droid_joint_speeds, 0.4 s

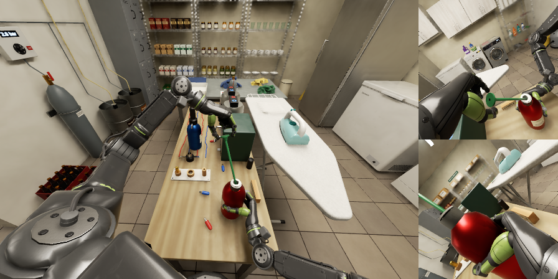R joints 51 19 -114 91 119 55 30, 424 112 112, 22 97 -9, 98 -22 0, 96, tips 15 -16 120, 21 98 126, 4 92 125, -12 92 121, -27 92 108. L joints 57 49 -28 96 104 -83 -24, 481 200 375, -3 -32 -95, -44 86 -28, 25, tips 15 -19 124, 15 -75 125, 6 -43 74, -10 -40 66, -21 -39 59. Torso joints 452. Base. Head 30 39. Camera 97 45 692, 67 39 -63, 50 -87 0

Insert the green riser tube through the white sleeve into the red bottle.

[0.00, 0.00, 0.00, 0.00, 0.00, 0.00, 0.00, 0.03, 0.000, 0.000, 0.000, 0.000, 0.000, 0.000, 0.000, 0.000, 0.000, 0.000, 0.000, 0.000, 0.000, 0.000, 0.000, 0.00, 0.00, 0.00, 0.00, 0.00, 0.00, 0.00, 0.80, 0.000, -0.014, 0.000, 0.001, 0.012, 0.000, 0.000, 0.000, 0.000, 0.000, 0.000, 0.000, 0.000, 0.000, 0.000, 0.000, 0.000, 0.000, 0.000, 0.00, 0.00]
